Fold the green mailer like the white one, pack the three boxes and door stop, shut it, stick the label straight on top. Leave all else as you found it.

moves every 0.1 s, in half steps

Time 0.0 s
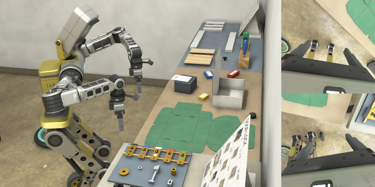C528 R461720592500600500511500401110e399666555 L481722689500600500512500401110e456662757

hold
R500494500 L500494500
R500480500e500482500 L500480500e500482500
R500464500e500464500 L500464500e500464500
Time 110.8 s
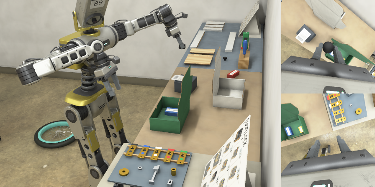C528 R462673583532594488463500407055e381635559 L544663694540592504509500400034e520636760

L502500499 B482499561
L500500497502500499497 B484499553
R499500498 B487499545
L500500497500500500500 B489500537
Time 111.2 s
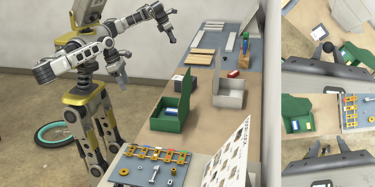C528 R472673595533594493479500402055e396635558 L534663718539591511525501403034e500636780

B492500527
R498500501 B495500517
R497500497 L500500497 B498500508
L502500496
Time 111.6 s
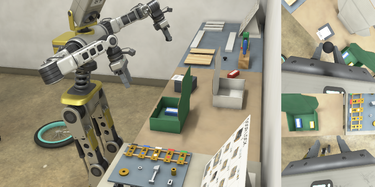C528 R475673600534594495485500401055e401635558 L530663727539591513531500405034e492636786

hold
hold
hold
L499530453500508500497
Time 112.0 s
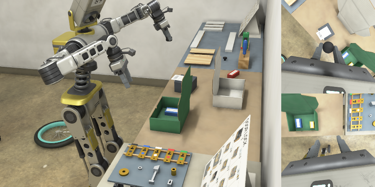C528 R475673600534594495485500401055e401635558 L530663726539591513531500405034e492636786

L501560406500518500497
L501570388500522500497
L500568389500520500497
L498570391500520500497
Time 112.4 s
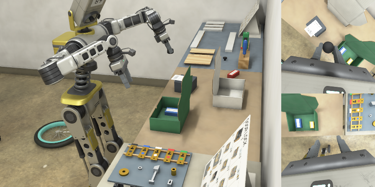C528 R475673600534594495485500401055e401635558 L530677704540591507517501401034e503639771

L498570391499520498497
L500570389499520498497
L500570389500522500497
L498568391500522500497
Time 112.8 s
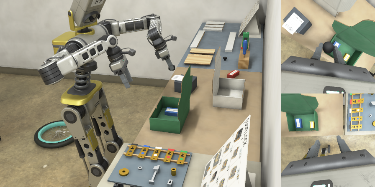C528 R475673600534594495485500401055e401635558 L530693680540591501502501400034e510645751

L498568391499520498497
L500570389497520500497
L500570389498522501497
L501568391500522500497
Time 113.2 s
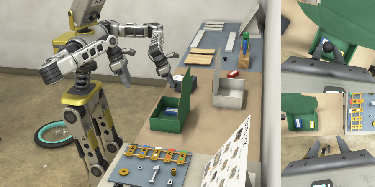C528 R475673600534594495485500401055e401635558 L530708656540592495486500401034e511653731

L501568391499522498497
L501570391499520498497
L499572398499520498497
L500578426499514498497
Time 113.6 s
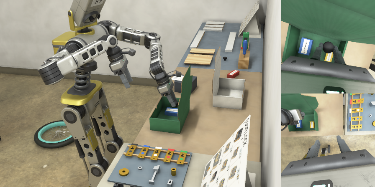C528 R475673600534594495485500401055e401635558 L529724633539592489471501404034e504661710

L500586457499508498497
L503588482
L503584495
L504570502
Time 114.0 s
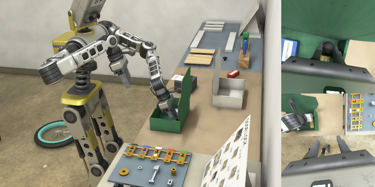C528 R475673600534594495485500401055e401635558 L529740627539591487468500405034e497671702

L501552502
L500528503
hold
hold
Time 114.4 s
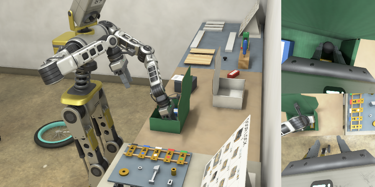C528 R475673600534594495485500401055e401635558 L529750627539591487468500405034e495674701

hold
hold
hold
L502498499
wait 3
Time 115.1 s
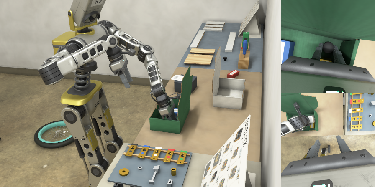C528 R475673600534594495485500401055e401635558 L530749627539591487468500405034e495674700

L500500500500502500511
hold
hold
L500494500
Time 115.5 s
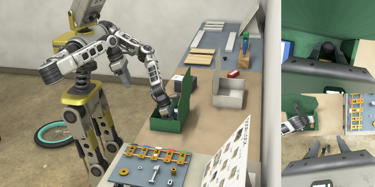C528 R475673600534594495485500401055e401635558 L530749627539591487467500406045e495674701

L496458501
L493420504
L491402513
L488404526
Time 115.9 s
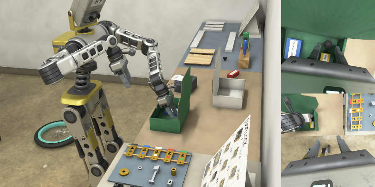C528 R475673600534594495485500401055e401635558 L528735628539591487467500406045e501666705

L487416556501502502500
L487430586501504504503
R501500502 L489438600501504504500
L488440603503506503500
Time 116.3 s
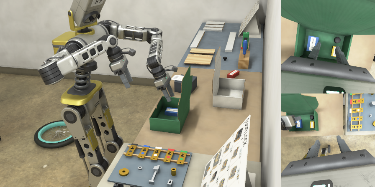C528 R475673600534594495485500401055e401635558 L525717647537592486464500407048e509656723

L485440602503506503500e514470605
L485438602503504503500
L485440602503504503500
L485440602503506503503
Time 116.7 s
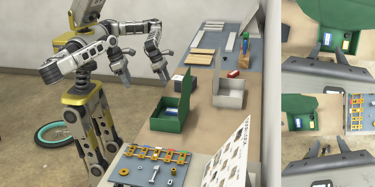C528 R475673600534594495485500401055e401635558 L522703669535592485460500408048e510649746

L485440602503506503500
L485438602503504503500
L487438601501504504500
L487440601501506504500
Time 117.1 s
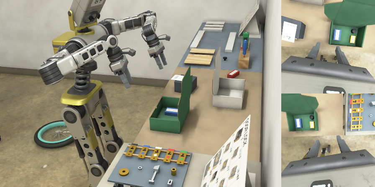C528 R475673600534594495485500401055e401635558 L519689691533593484457500410051e504643769

L485440602501506502500
L485438602501504502504
L487438601503504503500
L486442594503506503500
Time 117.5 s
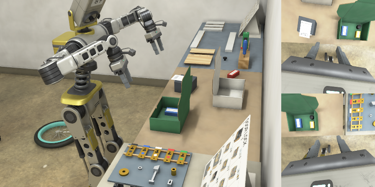C528 R475673600534594495485500401055e401635558 L516677711532593484454500411055e489640790

L492464558
L499488520
hold
hold
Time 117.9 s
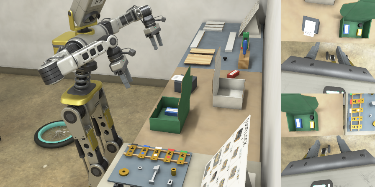C528 R475673600534594495485500401055e401635558 L515672718531594484452500412055e483640795

hold
hold
L500502500
hold
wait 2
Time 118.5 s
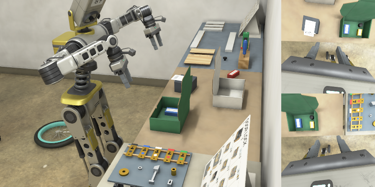C528 R475673600534594495485500401055e401635558 L515673718531594484452500412055e483640795

B500500504
B500500512
B500500521
L500500503 B500500529
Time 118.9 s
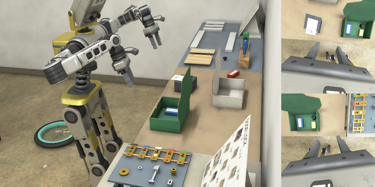C528 R479673603534594497490500401055e405635558 L513673723531594485456500410055e479640798

B500500536
R501500502 B500500544
B500500551
B500500558
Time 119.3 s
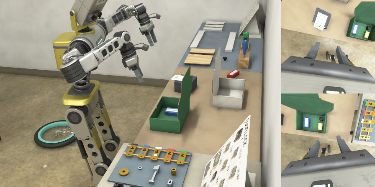C528 R490673614534594502504500400055e423635559 L507673738533594490469500405055e464640806

B500500563
L498500501 B500500568
B500500572
B500500576
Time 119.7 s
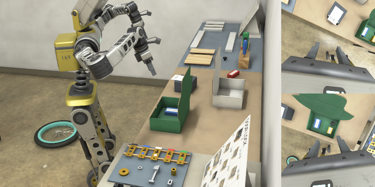C528 R504673634533594509525500403055e449635565 L494673758534594497490500400055e439640816

B500500579
R501500502 B500500581
B500500581
B500500581
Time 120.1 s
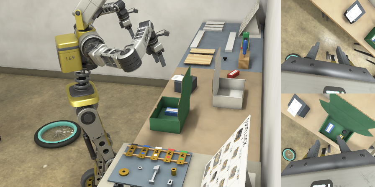C528 R514673656530594516545500411055e478635579 L477673775534594504512500401055e406640820

B500500580
R499500498 B500500578
B500500575
B500500572
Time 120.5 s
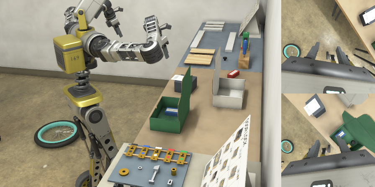C528 R519673686525594523567500426055e502635599 L451673791532594513538500407055e375640816

B500500568
B500500562
B500500556
B500500550
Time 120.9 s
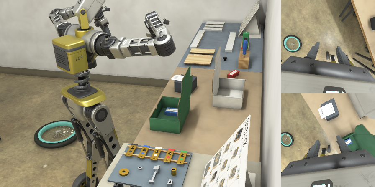C528 R517673706520594527580500440055e518635619 L432673797529594519554500416055e351640807

B500500543
B500500536
L503500500 B500500528
R500500497 B500500519
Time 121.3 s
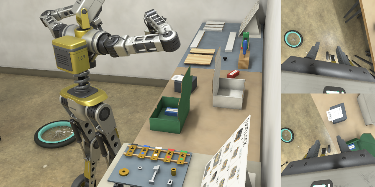C528 R515673717517594529586500448055e525635632 L421673799527594522563500422055e338640800

B500500511
B502500504
B508500500
B519500499
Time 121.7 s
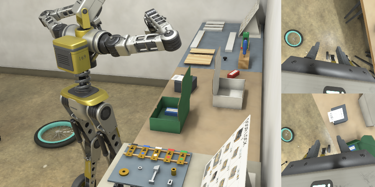C528 R516673720517594530586500449055e527635635 L421672801527594522564500423055e337640800

L504500502498500501500 B530500499
B540500500
B549500500
B556500500
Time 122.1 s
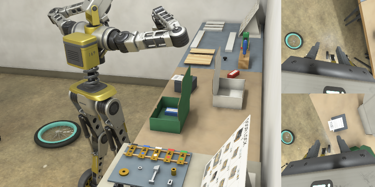C528 R528673734517594530586500449055e537635648 L433672815526594522564500423055e349640813

B561500499
B564500499
B566500499
B565500499
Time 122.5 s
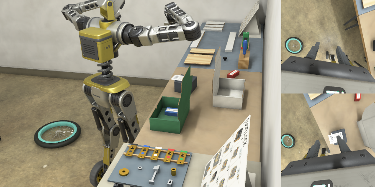C528 R547673756517594530586500449055e555635669 L452672837526594522563500423055e367640834

B562500499
B557500500
B551500500
L497500500 B544500499
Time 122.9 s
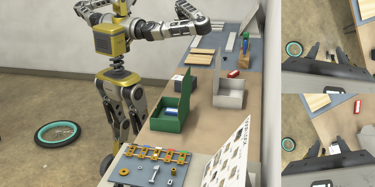C528 R563673774517594529586500449055e572635688 L469673856526594522563500422055e384640854

B535500499
B524500500
B513500500
hold
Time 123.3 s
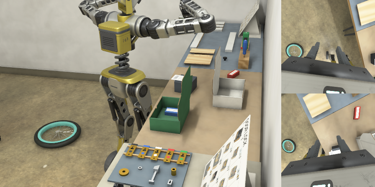C528 R569673781517594529586500449055e579635697 L475673863526594521563500422055e392640863

hold
hold
hold
hold
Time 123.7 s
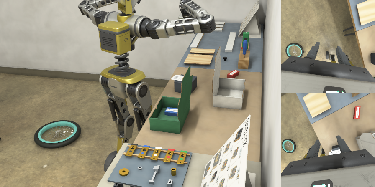C528 R569673781517594529586500449055e579635697 L474673862526594522563500422055e391640862

R547534499500532503508
R594566495500564503517
R611580494498574504500
R611578494498574504509
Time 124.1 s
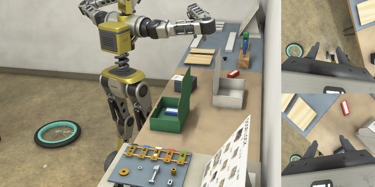C528 R585684780524595521561502421072e580638697 L474673863526594522563500422055e391640862

R610578492500576503500
R610578492500576503508
R608578494500574503500e515506548
R608578494500576503509
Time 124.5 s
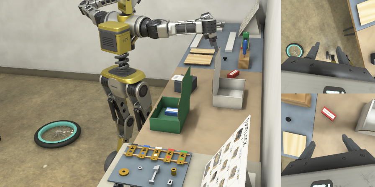C528 R608701779529596505510502400089e583641705 L474672863526594522563500422055e391640863

R608576494500576503500
R603576493500574503509
R591570495498566501500
R580562497498558501500
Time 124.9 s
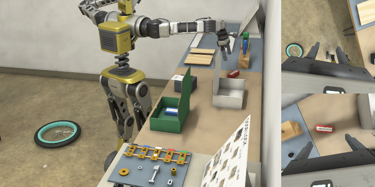C528 R630718777524596489456500410107e586646721 L474673863526594522563500422055e391640863

R568562499501550502503
R552580500501538502500
R534586500500524500500
R517552501
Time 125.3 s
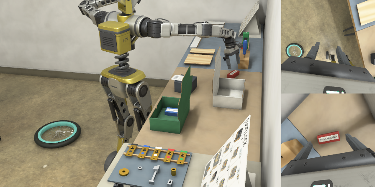C528 R642734776518597482432499426110e584657738 L474673863526594522563500422055e391640862

R504514502502502499500
hold
R500500500
R500512503
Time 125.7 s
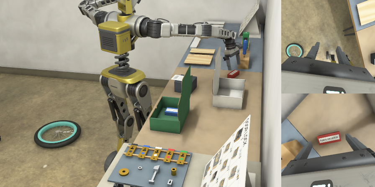C528 R643736776519597482431500427110e584658739 L474673863526594522563500422055e391640862

R498542507500502500500
R497566508
R498568507502502499500
R500552503
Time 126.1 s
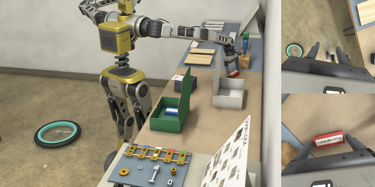C528 R642749778519597482430500428110e580666746 L474673863526594522563500422055e391640863

R498526501
hold
hold
R502500499499500498497
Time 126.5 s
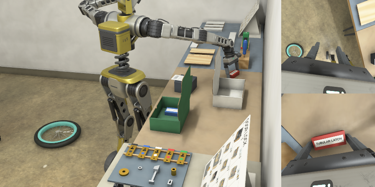C528 R642751778519597483430501428110e578669748 L474673863526594522563500422055e391640863

hold
R500500500500500500497
hold
R500500500500500500497
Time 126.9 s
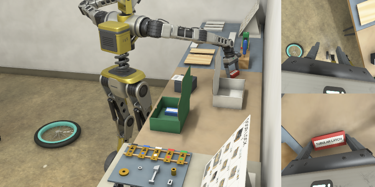C528 R642751778519597482430501428101e578669748 L474673863526594522563500422055e391640863

hold
R500500500500500500497
hold
R500500500500500500497
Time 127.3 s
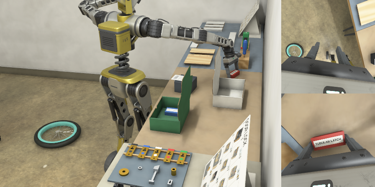C528 R642751778519596482430501428098e578669748 L474673863526594522563500422055e391640863

hold
R500500500500500500497
hold
R500500500500500500497
R500500500500500500497
R500500500500500500497
R500500500500500500497
R500500500500500500497
R500500500500500500497
R500500500500500500497
R497500500500500500497
R497500500500500500497
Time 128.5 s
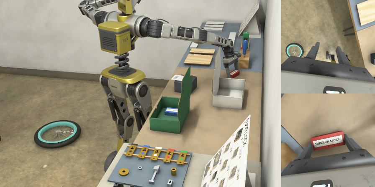C528 R642751778519596482430501428094e579669748 L474673863526594522563500422055e391640863

R500500500500500500497
R500500500500500500497
hold
R500498500500500500497
R502468499500500500497
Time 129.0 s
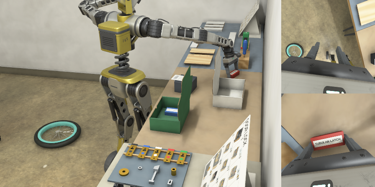C528 R641750778519596482430500428094e579668747 L474673863526594522563500422055e391640863

R502424499500500500497
R494398500500500500497
R482398500
R457412503
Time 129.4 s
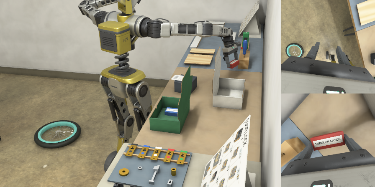C528 R639729778520596482430501428094e584655736 L474673863526594522563500422055e391640863

R426432506e511448443
R404446509e505456445
R390454510500498503497e500468455
R384458510500498503497e500476466
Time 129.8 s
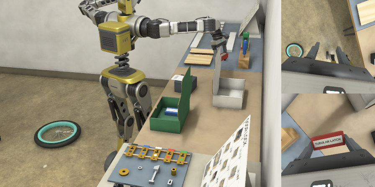C528 R618718780519597483431501427094e586646724 L474672863526594522563500422055e391640863

R383460511e499480477
R383458511500498500497e498480486
R383458511500498500497
R382458510498500501497
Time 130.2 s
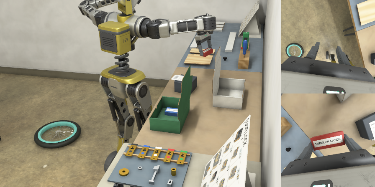C528 R592708782520596483432502427094e585641720 L474673863526594522563500422055e392641863

R383458511
R410470509500498503500
R457486505
R489498502
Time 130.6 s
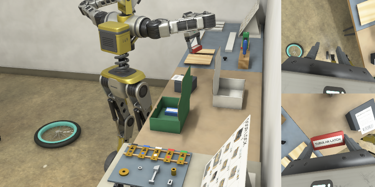C528 R577703783520597483432501426094e585639723 L474673863526594522563500422055e392640863

R498500501498500501497
hold
hold
hold
B499500500
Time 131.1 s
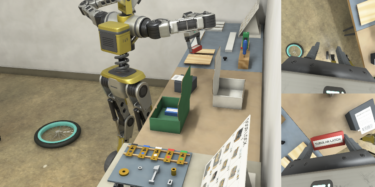C528 R577703783519597482432500426094e585639724 L474673863526594522563500422055e392640863

B494500500
B484500500
B472500500
B462500500
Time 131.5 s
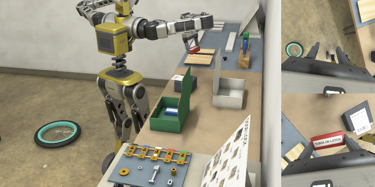C528 R573703778519597482432500426094e581639719 L470673858526594521563500422055e387640858

B453500500
B446500501
B440500501
B437500500
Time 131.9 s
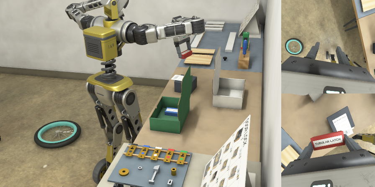C528 R556703758519597482433500426094e566639702 L453673838526594522563500423055e372640840

B435500500
B435500500
B437500500
B442500501
